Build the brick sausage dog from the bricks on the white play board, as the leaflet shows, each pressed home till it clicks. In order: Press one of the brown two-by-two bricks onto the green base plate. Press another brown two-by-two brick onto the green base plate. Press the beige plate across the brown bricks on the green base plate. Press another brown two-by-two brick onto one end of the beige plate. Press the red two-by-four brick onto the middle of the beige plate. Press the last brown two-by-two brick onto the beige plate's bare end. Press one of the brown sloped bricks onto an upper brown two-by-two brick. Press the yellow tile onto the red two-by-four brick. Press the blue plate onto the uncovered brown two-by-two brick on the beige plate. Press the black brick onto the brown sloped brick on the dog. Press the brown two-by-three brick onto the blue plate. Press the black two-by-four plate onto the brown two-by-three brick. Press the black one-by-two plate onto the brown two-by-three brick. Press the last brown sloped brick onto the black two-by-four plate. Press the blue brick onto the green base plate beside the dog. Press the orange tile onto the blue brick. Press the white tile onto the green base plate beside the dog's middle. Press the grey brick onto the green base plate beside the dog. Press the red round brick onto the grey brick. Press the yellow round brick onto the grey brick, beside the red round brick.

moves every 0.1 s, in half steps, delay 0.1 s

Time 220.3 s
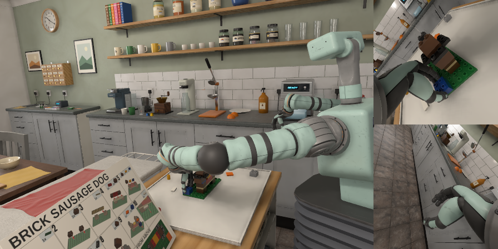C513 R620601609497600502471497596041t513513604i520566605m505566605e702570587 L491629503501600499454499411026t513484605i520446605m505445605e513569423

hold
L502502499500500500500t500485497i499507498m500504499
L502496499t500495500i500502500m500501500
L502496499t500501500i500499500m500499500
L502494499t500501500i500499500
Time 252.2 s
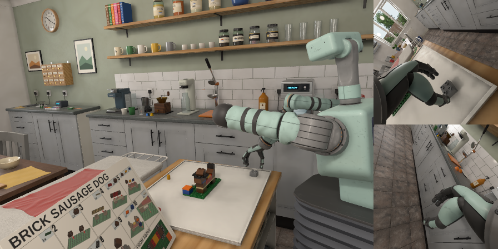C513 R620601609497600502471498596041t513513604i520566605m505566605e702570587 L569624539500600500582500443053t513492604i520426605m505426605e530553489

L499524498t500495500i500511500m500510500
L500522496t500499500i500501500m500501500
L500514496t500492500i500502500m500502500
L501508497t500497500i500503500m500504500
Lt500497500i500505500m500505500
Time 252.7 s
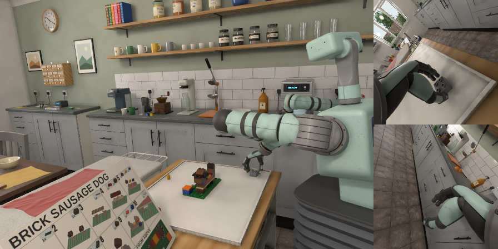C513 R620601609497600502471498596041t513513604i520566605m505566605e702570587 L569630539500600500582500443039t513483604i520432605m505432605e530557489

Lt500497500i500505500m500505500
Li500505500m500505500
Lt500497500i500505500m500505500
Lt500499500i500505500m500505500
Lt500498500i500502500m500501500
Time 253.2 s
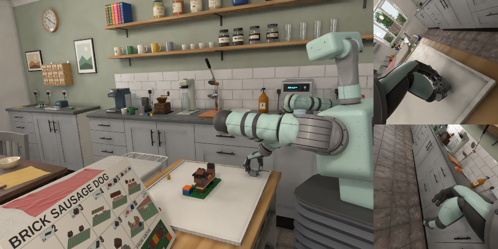C513 R620601609497600502471498596041t513513604i520566605m505566605e702570587 L569630539500600500582500443029t513481605i520439606m505439605e530558489

Lt500491498i500504499m500503499
Lt501484496i499506498m500505498
Lt501483495i499507498m500506497
Lt502483495i499509498m500508497
L498498497
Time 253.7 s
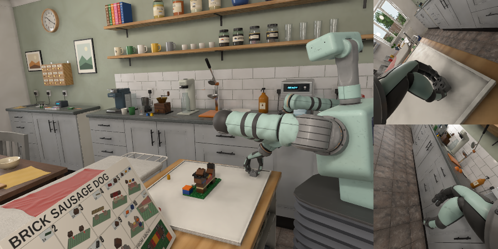C513 R620601609497600502471498596041t513513604i520566605m505566605e702570587 L569630539500600500582500443027t513479604i520440605m505440605e530558489

hold
L500498496t501484496
hold
hold
L499486498
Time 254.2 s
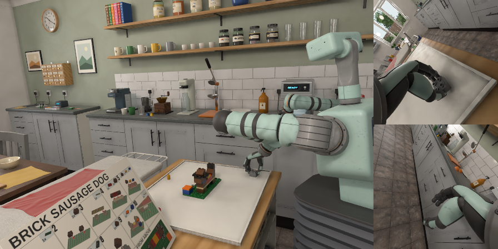C513 R620601609497600502471498596041t513513604i520566605m505566605e702570587 L569631539500600500582500443027t513479604i520440605m505440605e530558489

L497474502
L484470525500498500500
L468470550500496500500
L442476555500494500500
L418482546502494499500
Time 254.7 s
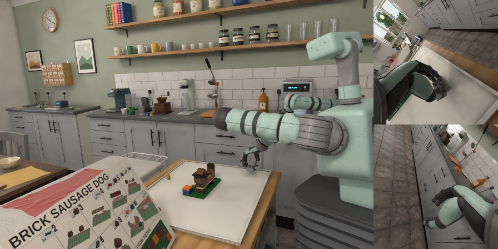C513 R620601609497600502471498596041t513513604i520566605m505566605e702570587 L564624546500600499583500445027t513479604i520440605m505440605e529555488

L400488521503494501500
L392492499503494501500
L394496481
L395498472500496500500
L398500461500494500500
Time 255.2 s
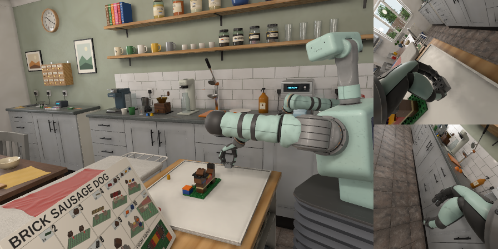C513 R620601609497600502471498596041t513513604i520566605m505566605e702570587 L536623549500600500586500449027t513479604i520440605m505440605e519556473

L402502456
L413502455501496502500
L428504458
L450504468t503483496
L473504481
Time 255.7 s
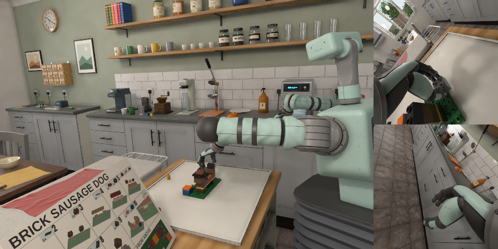C513 R620601609497600502471498596041t513513604i520566605m505566605e702570587 L513624538500600500588500452027t513479604i520441605m505440605e513557457

L490502490
hold
hold
L501496497
hold
L502500499503500498500
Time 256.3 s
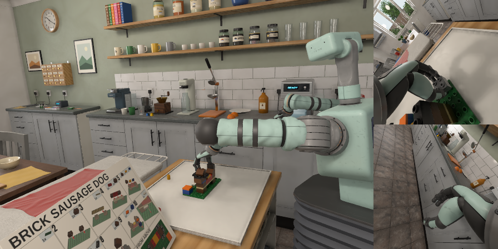C513 R620601609497600502471498596041t513513604i520566605m505566605e702570587 L510625536500600500588500452027t514479605i520440605m505440605e513557455

L503504501
L502506499503502496500
L502508499
L502506499
L502504499t501484495m500507498
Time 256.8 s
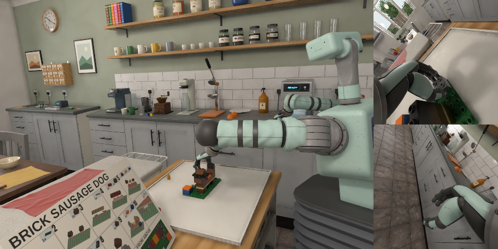C513 R620601609498600502471498596041t513513604i520566605m505566605e702570587 L510627537502600502587499451027t514479605i520440605m505440605e513559455

L503502496
hold
L502498499
L501498502
L498498501
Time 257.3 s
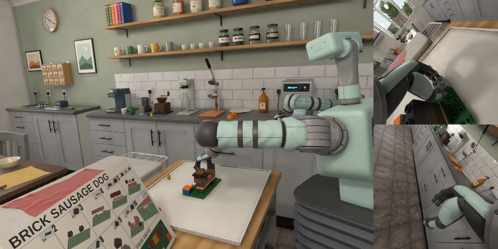C513 R620601609497600502471498596041t513513604i520566605m505566605e702570587 L511628537502600502587499451027t514479604i520440605m506440605e513559455

L496498497
L499498494
hold
hold
L502500499
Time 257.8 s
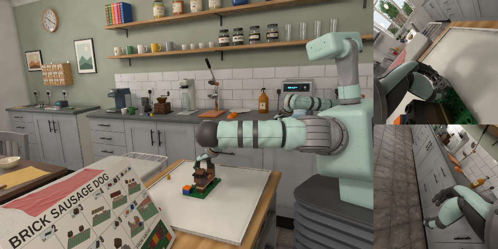C513 R620601609497600502471498596041t513513604i520566605m505566605e702570587 L510628537502600502587499451027t514479604i520440605m506440605e512560455

L502504499
L502510499
L501514497
L501518497
hold
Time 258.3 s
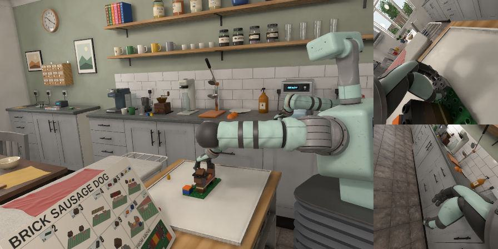C513 R620601609497600502471498596041t513513604i520566605m505566605e702570587 L510629537502600502587500451026t514479604i520440605m506440605e513561455

hold
L501510497
hold
Lt500488497i499507498m499505499
L501502497t500496500i500502500m500502500
L501496497t500501500i500499500m500499500
L499494498t500501500i500499500
L501494497t500501500i500498500m500498500
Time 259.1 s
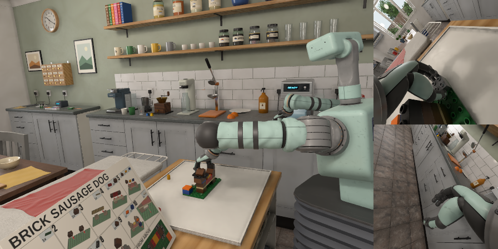C513 R620601609498600502471498596041t513513604i520566605m505566605e702570587 L510629537502600502587499451029t514481604i520439605m506439605e513561455

L501484497t500502500i500497500m500497500
L501470497t500499500i500501500m500501500
L502444499i500501500
L502422495502498499500t500499500
L503408480500496500500t499501500
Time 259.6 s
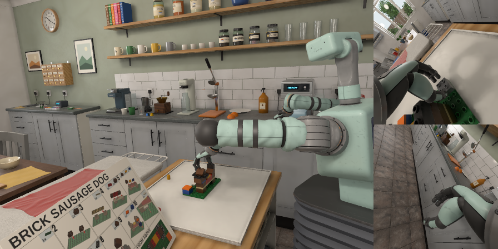C513 R620601609498600502471498596041t513513604i520566605m505566605e702570587 L510621537502600502587499451030t514481604i520439605m506439605e512555453

L499404462498496501500m500499500e500440463
L482424435498494501500e499450436
L465452412498494501500e500466418
L450476402498494501500e503482407
L441492402497494499500
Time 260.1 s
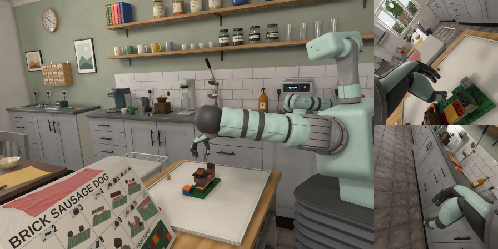C513 R620601609497600502471498596041t513513604i520566605m505566605e702570587 L505602521501600502589500455031t513482604i520439605m506438605e513543434

L438498404
L437504407498496501500
L435510408498496501500
L434514411498496501500
L433516412498496501500
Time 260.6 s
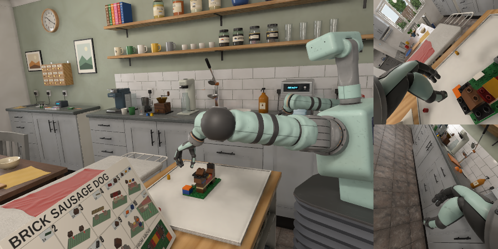C513 R620601609497600502471498596041t513513604i520566605m505566605e702570587 L488604495501600501591500459031t513482604i520439605m506438605e518542410

L432522414500496500500
L433530416500496500500
L437536420
L446542432498498501500
L456544446
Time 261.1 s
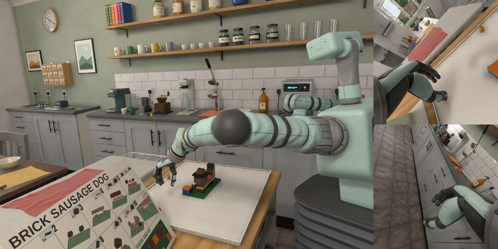C513 R620601609498600502471498596041t513513604i520566605m505566605e702570587 L470612473501600500592499461031t513482604i520439605m506438605e523542401

L475538468
L490528487
L500512496
hold
L503496501
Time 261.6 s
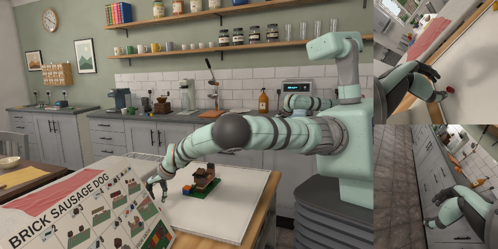C513 R620601609498600502471498596041t513513604i520566605m505566605e702570587 L464620467501600500592499462031t513482604i520439605m506438605e522544401

hold
L502498499
L502508499501500502500
L504518500
L504524500
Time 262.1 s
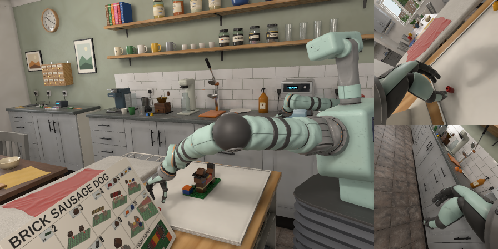C513 R620601609498600502471498596041t513513604i520566605m505566605e702570587 L464622467500600500592500462031t513482604i520439605m506438605e522545401

L503528501t500498500i500503500m500502500
L502526499t500496500i500505500m500504500
L501522497t500496500i500505500
L502514499t500496500i500505500m500504500
L503508501t500496500i500505500m500504500e496498509
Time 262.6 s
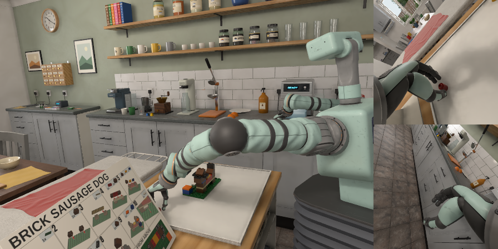C513 R620601609498600502471498596041t513513604i520566605m505566605e702570587 L465630467500600500592500462024t513479604i520443605m506442605e520548403

Li500505500m500504500
L502496499t500497500i500505500m500504500
Lt500496500i500505500m500504500
Li500506500m500504501
Lt499496500i500506500m500504501
